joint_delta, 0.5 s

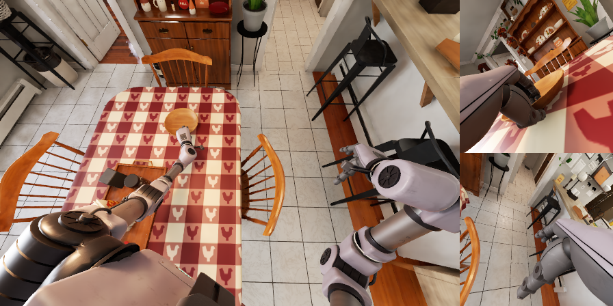R joints 35 15 118 -164 115 -172, 522 -204 1168, 0 0 -100, 100 0 0, 96, tips 15 -12 123, 26 105 124, 5 106 125, -16 106 122, -40 102 103. L joints 8 17 42 -99 -37 136, 513 516 783, 41 46 -79, -52 -59 -62, 12, tips 14 -28 124, 21 -54 123, 5 -54 123, -11 -52 121, -30 -57 109. Torso joints 703. Base. Head 30 67. Camera 210 29 1632, 34 20 -92, 50 -87 0

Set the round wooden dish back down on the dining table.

Rt500500500i500500500 L442484612572481409544t501519500i502473502m500472501r498471501l496476501 B500500500 E500499
